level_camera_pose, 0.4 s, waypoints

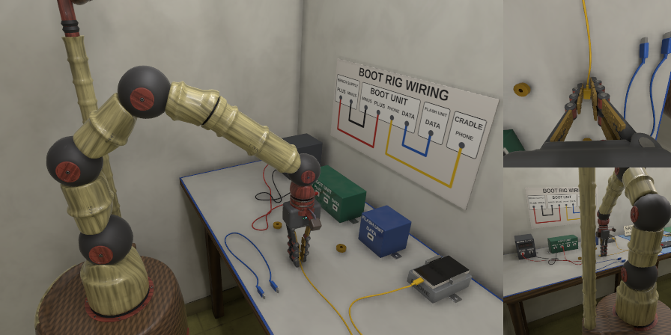R 123 687 791, 0 100 0, -94 0 -34, 15. Base. Camera 1529, -1 45 89, 100 2 0
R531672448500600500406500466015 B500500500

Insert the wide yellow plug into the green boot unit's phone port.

R532663452500600501404500471008
